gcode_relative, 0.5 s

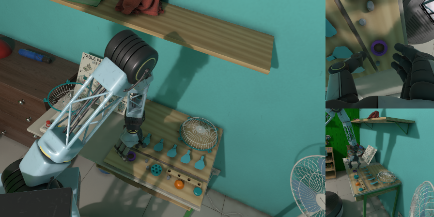R 395 -346 76, -1 2 -100, -55 84 2, 74, tips 0 -49 176, 30 48 178, 0 48 178, -30 47 178. Camera -314 -244 1151, 67 -22 -71, -18 -97 14

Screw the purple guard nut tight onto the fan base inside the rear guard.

G91 G1 X-2.2 Y-1.4 Z-6.0 A0.0 B0.3 C0.2 S74.4
